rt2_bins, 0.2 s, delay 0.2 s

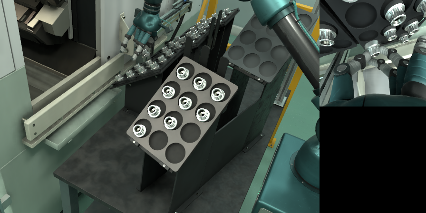R 722 -165 213, 5 12 -99, 22 97 12, 3, tips 0 -13 142, 35 88 141, 12 20 147, -12 -4 139, -35 77 145. Camera 186 819 860, 32 -71 -63, -87 -48 10

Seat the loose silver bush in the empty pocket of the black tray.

0 128 128 127 128 128 128 255 128 128 128 128 128 128 128 128 128 128 128 128 128 128 128
